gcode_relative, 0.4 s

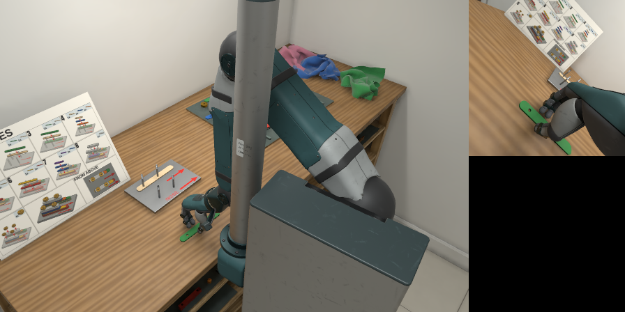R 82 416 18, 0 3 -100, 9 100 3, 20, tips 15 29 124, 24 64 126, 7 64 125. Base. Camera -511 -97 924, 64 42 -64, 57 -82 3

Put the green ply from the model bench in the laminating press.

G91 G1 X-0.5 Y-0.2 Z-1.7 A0.0 B0.0 C0.0 S20.3
